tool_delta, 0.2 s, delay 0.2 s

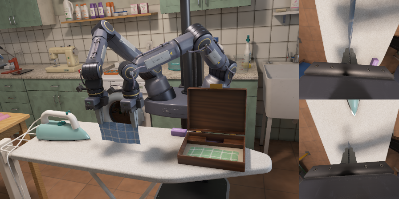R -255 428 963, 0 100 0, 38 0 93, 2. L -102 428 901, 0 100 0, 38 0 93, 2. Base. Camera 1436, -3 34 94, 100 10 0

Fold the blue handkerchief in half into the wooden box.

R405519476500500498498 L406521476500500499502 B500500500
